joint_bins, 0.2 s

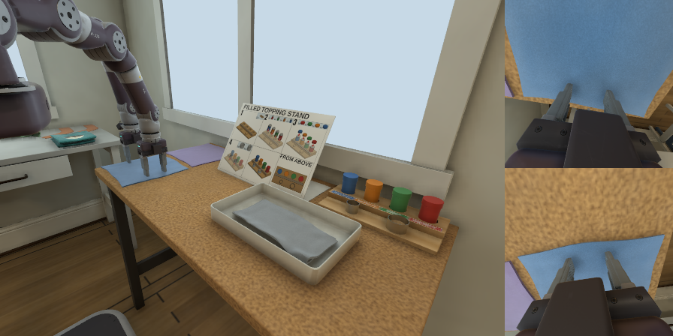R joints -38 82 7 59 1 32 127, 443 117 22, -1 0 -100, -100 -1 1, 60. L joints 17 70 13 84 0 12 -107, 448 309 23, 0 0 -100, -100 0 0, 60. Torso joints 842. Base. Camera 74 -778 393, 66 65 -37, 70 -71 2

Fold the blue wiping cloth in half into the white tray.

128 131 128 126 128 128 128 162 128 131 128 125 128 128 128 164 128 128 128 128
